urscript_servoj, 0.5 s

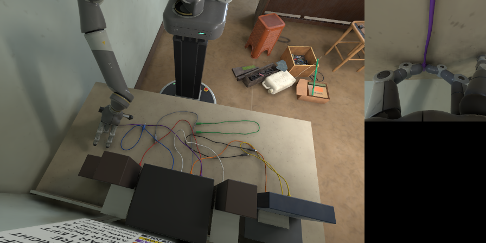R joints 53 75 35 100 71 -61 -108, 590 -345 8, 24 -53 -81, 96 26 11, 5, tips 0 -18 157, 30 121 160, 0 11 160, -30 122 159. Torso joints 896. Base. Camera 876 158 863, -42 -10 -90, -22 98 0
servoj([0.9198, 1.3096, 0.6135, 1.7412, 1.2460, -1.0594, -1.8883])
rq_move(247)
set_thumb([0.000, -0.018, 0.157])
set_index([0.030, 0.121, 0.160])
set_middle([0.000, 0.011, 0.160])
set_ring([-0.030, 0.122, 0.159])
set_torso([0.896])
set_base([0.000, 0.000, 0.0000])

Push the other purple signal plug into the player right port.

servoj([0.9207, 1.2731, 0.6180, 1.7673, 1.2639, -1.0528, -1.8889])
rq_move(255)
set_thumb([0.000, -0.011, 0.154])
set_index([0.030, 0.114, 0.166])
set_middle([0.000, -0.001, 0.154])
set_ring([-0.030, 0.112, 0.167])
